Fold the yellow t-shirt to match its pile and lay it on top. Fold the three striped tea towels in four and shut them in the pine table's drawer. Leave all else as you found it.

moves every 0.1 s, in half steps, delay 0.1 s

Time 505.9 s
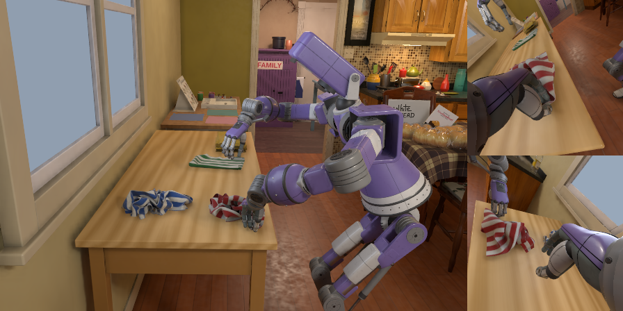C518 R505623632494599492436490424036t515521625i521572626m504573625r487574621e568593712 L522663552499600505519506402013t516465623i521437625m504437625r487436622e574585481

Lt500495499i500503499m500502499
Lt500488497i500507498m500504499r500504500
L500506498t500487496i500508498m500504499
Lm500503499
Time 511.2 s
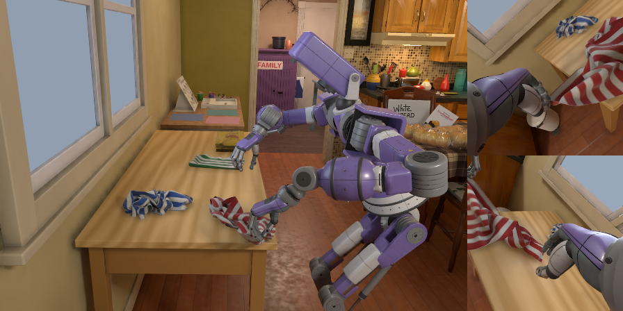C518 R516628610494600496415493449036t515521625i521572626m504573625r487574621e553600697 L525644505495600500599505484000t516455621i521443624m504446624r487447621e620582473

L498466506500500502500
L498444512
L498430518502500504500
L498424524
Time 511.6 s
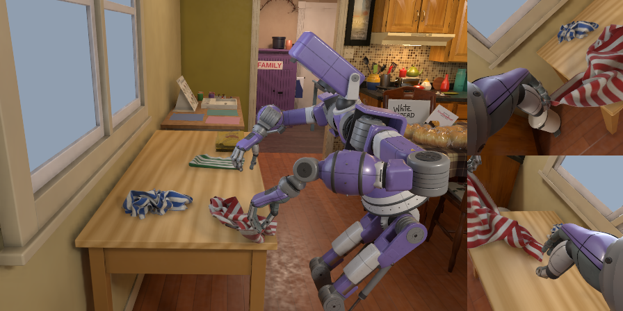C518 R516628610494600496415493449036t515521625i521572626m504573625r487574621e553600697 L525635506494600500599506484000t516455621i521443624m504446624r487447621e620582473

L496424526502500504500
L496422528
L496426530500500504500
L496426532500502506500e478500500
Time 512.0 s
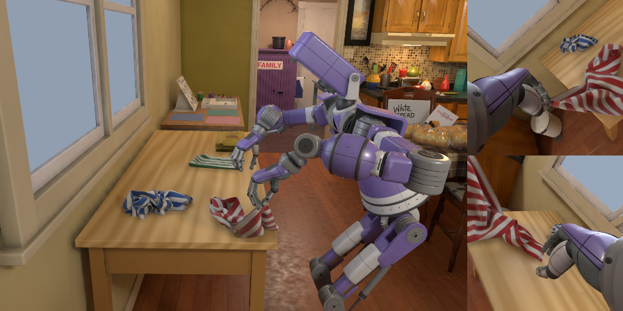C518 R516628610494600496415493449036t515521625i521572626m504573625r487574621e553600697 L524617513491600501598509484000t516455621i521443624m504446624r487447621e618581473

L496428534502500506500
L496428540502500506500
L494430542502500506500
L494434546502500506500
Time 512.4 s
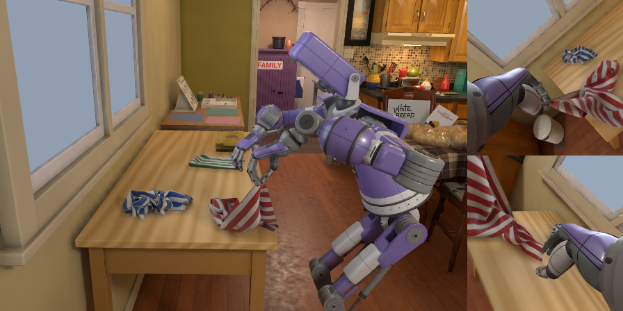C518 R516628610494600496415493449036t515521625i521572626m504573625r487574621e552600697 L523603520486599502598514484000t516455621i521443624m504446624r487447621e612579472

L494434548502500506500
L494436550500500506500
L494440552500500506500
L496440556502500506500
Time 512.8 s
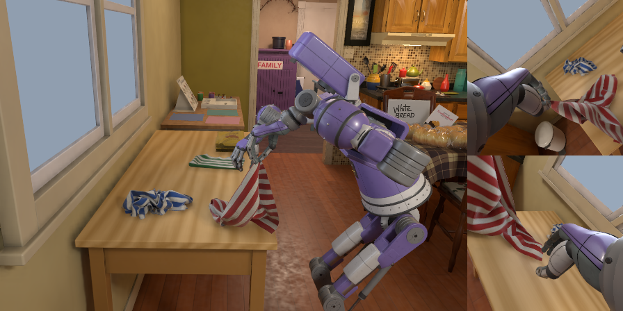C518 R516628610494600496415493449036t515521625i521572626m504573625r487574621e552600697 L522591529482598502597518485000t516455621i521443624m504446624r487447621e604575473

L496442558502500506500
L496446558e444456516
L496448560500502504500e448448520
L496450564500502504500e442450526
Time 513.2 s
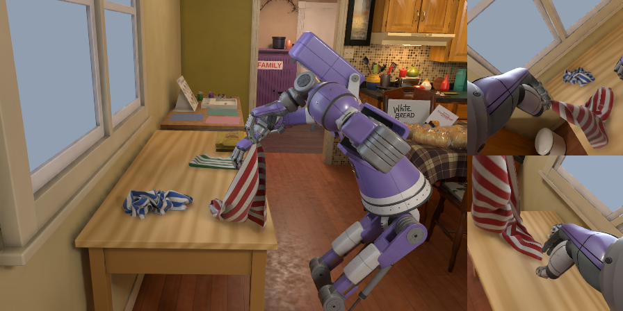C518 R516628610494600496415493449036t515521625i521572626m504573625r487574621e552600697 L521578543478598503596522484000t516455621i521443624m504446624r487447621e590565476

L496452566502500504500e434460532
L496456568502500504500
L496458566502500504500
L498468554500500504500
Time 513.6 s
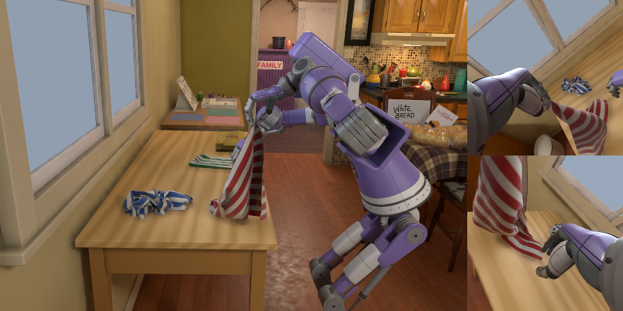C518 R516628610494600496415493449036t515521625i521572626m504573625r487574621e552600697 L520570555476597504596524484000t516455621i521443624m504446624r487447621e579558481

L498476542
L500488522500500502500
L500496508
hold
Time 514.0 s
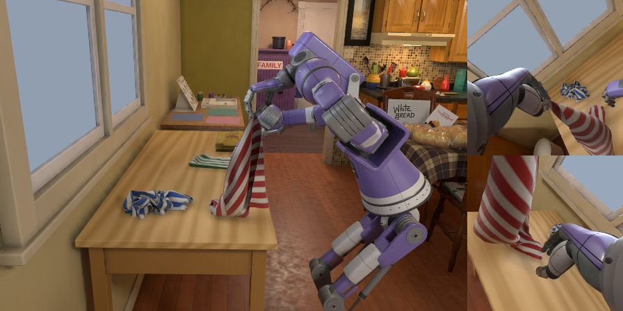C518 R516628610494600496415493449036t515521625i521572626m504573625r487574621e552600697 L519566562475597504595526485000t516455621i521443624m504446624r487447621e572552487

hold
hold
hold
hold
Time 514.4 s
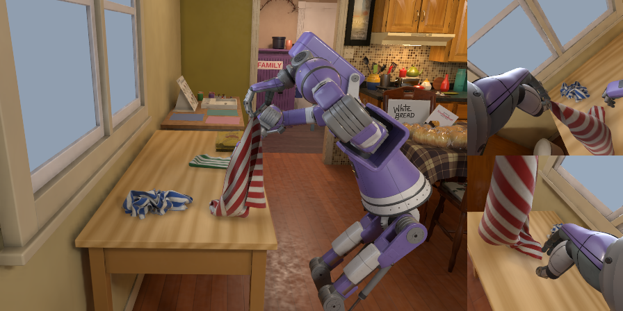C518 R516628610494600496415493449036t515521625i521572626m504573625r487574621e552600697 L519566562474597504595526485000t516455621i521443624m504446624r487447621e572552487

hold
hold
hold
hold
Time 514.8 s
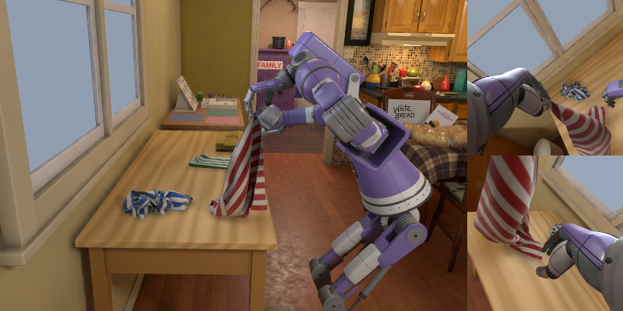C518 R516628610494600496415493449036t515521625i521572626m504573625r487574621e552600697 L519566562475597504595526484000t516455621i521443624m504446624r487447621e572552487

hold
hold
hold
hold
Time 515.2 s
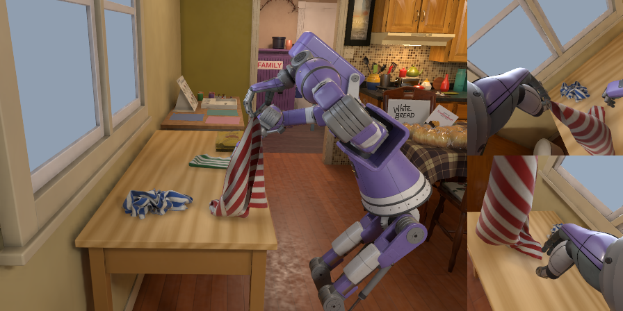C518 R516628610494600496415493449036t515521625i521572626m504573625r487574621e552600697 L519566562475597504595526484000t516455621i521443624m504446624r487447621e572552487

hold
hold
hold
hold
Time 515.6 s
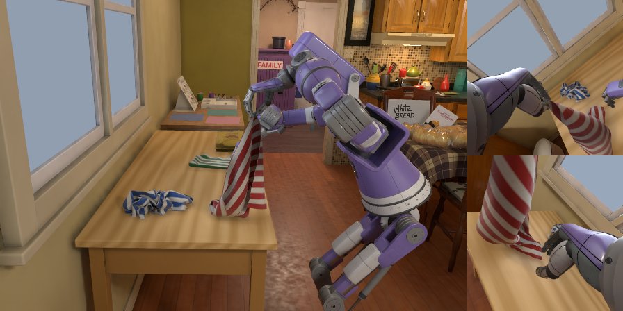C518 R516628610494600496415493449036t515521625i521572626m504573625r487574621e552600697 L519566562475597504595526485000t516455621i521443624m504446624r487447621e572552487

hold
hold
R492502500500494500500
R482502500500486500500t500499500i500501500m500501500
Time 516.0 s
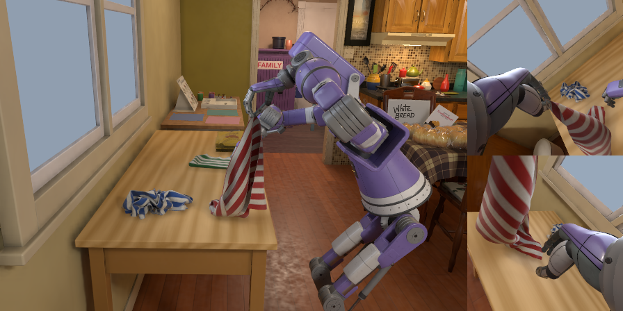C518 R515628609494600496415493447036t515521625i521572626m504573625r487574621e553600697 L519566562474597504595526485000t516455621i521443624m504446624r487447621e572552487

R470506498500478500500
R464512498500470500500
R462520498500466500500
R460526498500466502500
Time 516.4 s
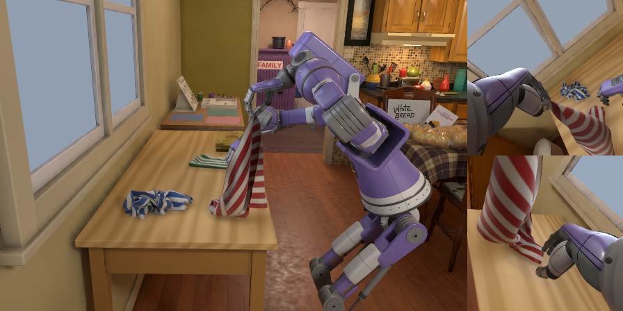C518 R509631609496600496427494432038t514521624i521573626m504574625r487574621e553600697 L519566562474597504595526485000t516455621i521443624m504446624r487447621e572552487

R462530496500468502500
R462534494500468500500
R462536494500466500500
R462540494500466500500t501499500i500501500r500501500
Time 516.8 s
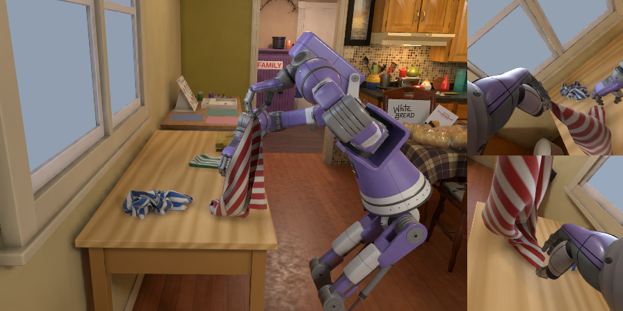C518 R501637608497600495445494417038t514521624i521573626m504574625r487574621e552601695 L519566562474597504595526485000t516455621i521443624m504446624r487447621e572552487

R464542492500466502500
R464548492500466502500
R466560490500466500500
R468568490502468500500e480520456
